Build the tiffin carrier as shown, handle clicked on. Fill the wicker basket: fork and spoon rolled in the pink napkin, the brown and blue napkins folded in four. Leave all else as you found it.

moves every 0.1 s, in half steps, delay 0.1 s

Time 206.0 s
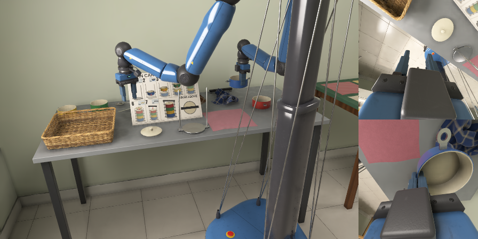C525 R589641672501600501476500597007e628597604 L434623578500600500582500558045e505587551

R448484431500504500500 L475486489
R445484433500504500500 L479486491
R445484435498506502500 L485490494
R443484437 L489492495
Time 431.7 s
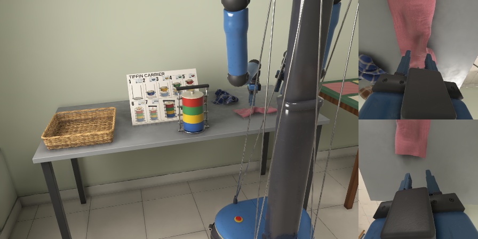C525 R649658677479598493459497591040e662605601 L603668660500600500490500401040e567603589

R480506496506464497500 L481498506500538500500
R478506496506464497500 L481498506500538500500
R478506498504466496500 L482498504500538500500
R480508496504466496500 L482498504500538500500
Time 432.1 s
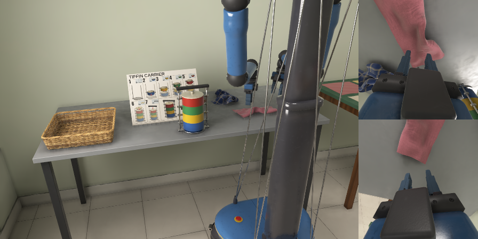C525 R644660676485599492433495574040e661605601 L599668661500600500458500409040e566603589

R480508496506464499500 L481498506500536500500
R480506496506464499500 L481498506500536500500
R480506496504464496500 L481496506500538500500
R480506496504464496500 L482498504500538500500
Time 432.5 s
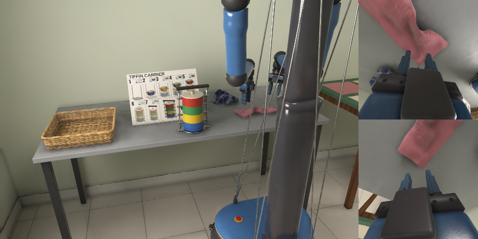C525 R640662675489599493415494553040e661605601 L595667663500600499434500425040e565603589

R478506496506466497500 L481498506500538500500
R478506496506466497500 L481498506500538500500
R480506496506464497500 L483496507502538500500
R480506498506464497500 L484498505502538500500
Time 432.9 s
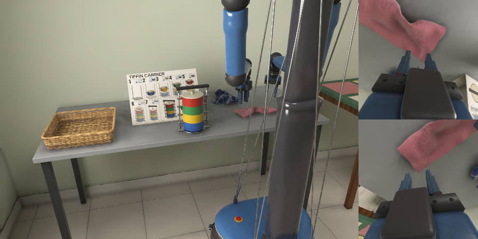C525 R635663675494600494404496528040e660605601 L591667664500600499415500447040e564603589

R478508498504464496500 L482498504500536500500
R480506498504464498500 L483498507500532500500
R480506498504466498500 L485498507500528500500
R480506496504470496500 L490498503500522500500
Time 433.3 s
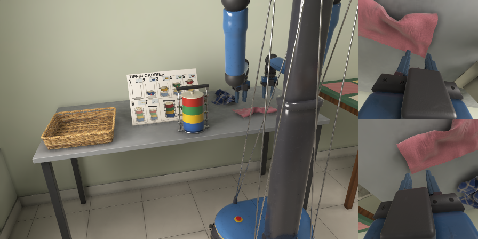C525 R631665674497600497400497501040e659605601 L587666665500600500404500471040e563604589

R484504497504472496500 L494498501500516500500
R488504497504478498500 L496498500
R492502499502486500500
hold
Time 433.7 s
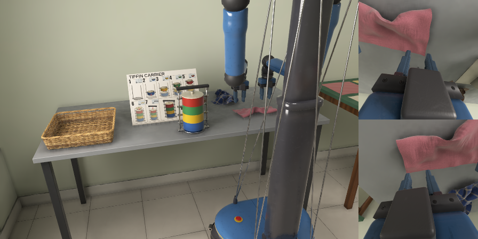C525 R628666674500600500401500483040e659605600 L586666666500600500402500480040e563604589

hold
R500500500500500500500
hold
L500500500
R500506502 L500506502
R500512504 L499512506
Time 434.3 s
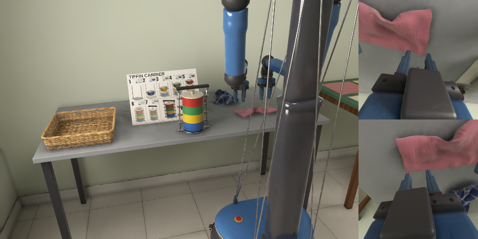C525 R627666674500600500402500480040e659605600 L586666665500600500402500480040e563604589

R498520504 L499520508
R497524506 L499524510
R497528510 L499528512
R497530510502500500500 L497530512
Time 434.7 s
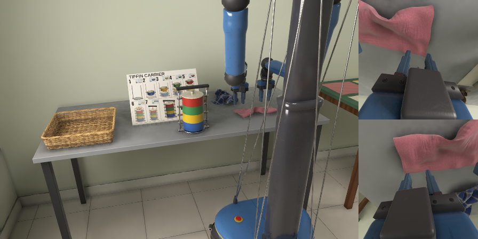C525 R627670675500600500402500480040e658605602 L585670667500600499402500480040e563603591

R497532508 L497530512
R499532508 L499530512
R499530510 L499530512
R497528508 L497530512
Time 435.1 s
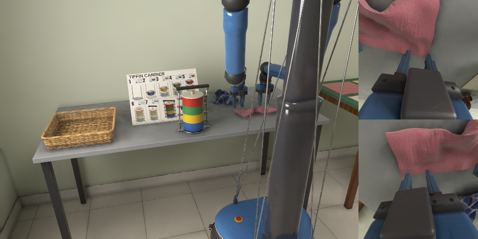C525 R626677677500600500402500480040e657605604 L585677670500600499402500480040e564602595

R498520504 L497522508
R500512502 L500512504
R500506500
R500504500 L500504498
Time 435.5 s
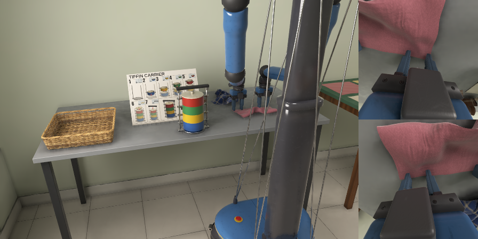C525 R626682678500600500402500480040e656604606 L585682672500600499402500480040e564601598

hold
hold
hold
R498504500500500500494 L502504500500500500493
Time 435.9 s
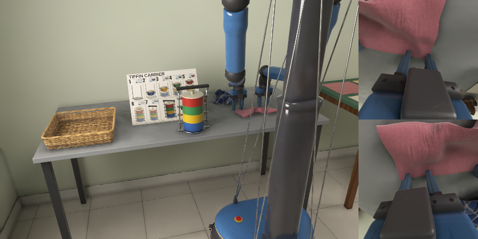C525 R626682678500600501402500480040e656604607 L585682672500600500402500480040e564601598

R496504498500500500490 L504504500500500500490
R494504497500500500490 L506504501500500500490
R494504497500500500490 L506504501500500500490
R494504499500500500490 L508504501500500500490
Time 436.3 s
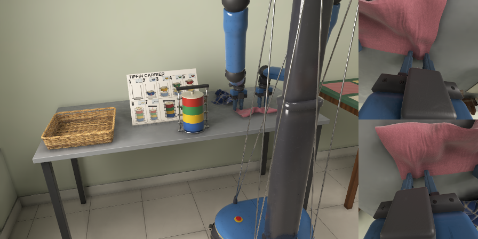C525 R625682678500600501402500480030e656604607 L585682672500600500402500480030e565601598

R492504499500500502490 L508504501500500500490
R490504497500500502490 L508504501500500500490
R492504497500500500490 L508504501500500500490
R492504497500500500490 L508504501500500500492
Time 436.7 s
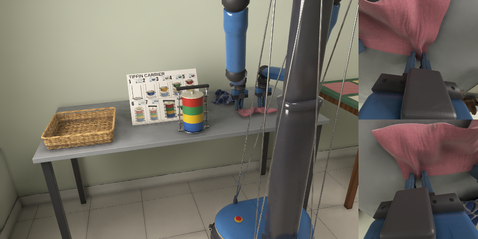C525 R624682678500600501402500480020e656604607 L587682672500600500402500480017e565601599

R492504497500500500490 L508504501500500500495
R492504499500500500490 L508504501
R494504499500500500495 L506504501
R496504500500500502495
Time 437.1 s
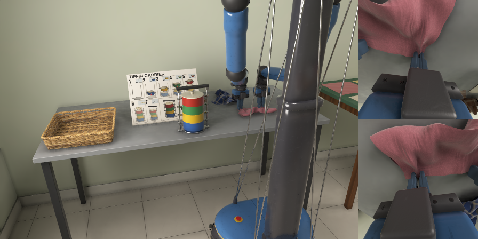C525 R622682677500600501402501480010e655604607 L588682672500600500402500480003e566600599

L502504500
hold
hold
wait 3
R498492500504500500500 L501492494504500500500
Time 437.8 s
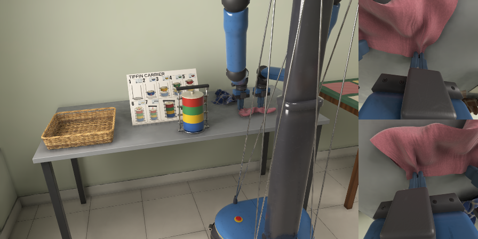C525 R622682677500600501402500480002e655604607 L589682673500600500402500480003e566600600

R498478500508500501500 L503478488508500501500
R500462496512500503500 L503462484514502503500
R503450484516500503500 L504450482518500504500
R506440474520500504500 L504440474520500504500
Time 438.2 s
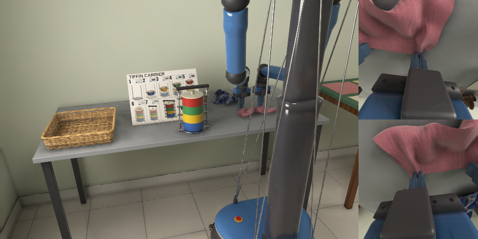C525 R622678677499600506402500480002e657605603 L589678671499600506402500481003e565602593

R507434466522500504500 L507434466522500504500
R510434459524500504500 L510434459522500506500
R510438453522500504500 L510436455522500506500
R510444451520500504500 L510442451520500504500
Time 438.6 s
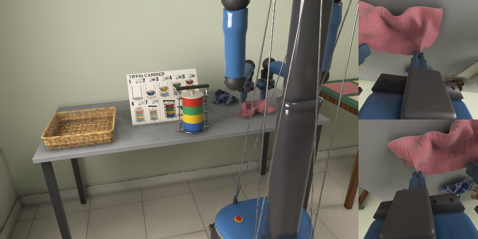C525 R623664670496597522402500480002e665606588 L591664664495598522402500480003e561605578

R511450449518500504500 L511448449518500504500
R510456451514500503500 L510458451514500503500
R508464453510500503500 L510466453510500501500
R507474461 L507474461
